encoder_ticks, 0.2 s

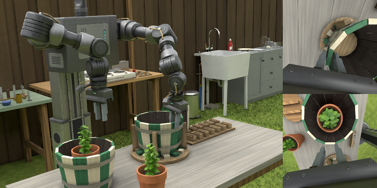R joints 102 40 -118 117 -67 -1 -105, 460 -281 277, 1 1 -100, -100 0 -1, 30. L joints 88 -7 -130 54 -60 27 -124, 579 62 177, -13 3 -99, -97 18 13, 24. Torso joints 893. Base. Camera 1523 -1237 684, -64 73 -22, 76 65 -4
3214,2502,702,3383,1282,2038,855,30,3053,1965,570,2658,1362,2357,634,24,893,0,0,2048

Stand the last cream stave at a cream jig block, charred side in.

3206,2501,700,3379,1287,2030,852,30,3063,1980,614,2666,1319,2339,616,27,900,0,0,2048
